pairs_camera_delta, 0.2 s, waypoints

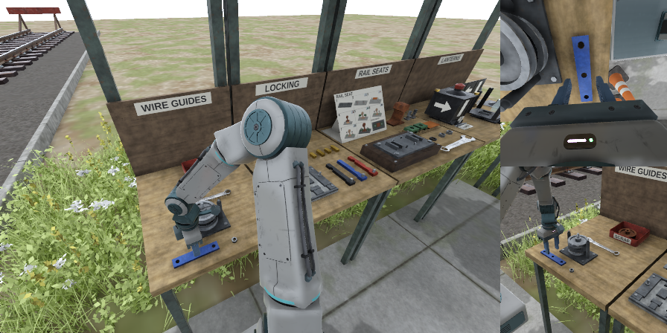R -187 266 729, 0 79 61, 45 55 -71, 47. Base. Camera 1504, 0 -80 -60

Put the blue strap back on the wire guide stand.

position x=+0 y=+4 z=+2 | base forward=+0 left=+0 turn_left=+0.0
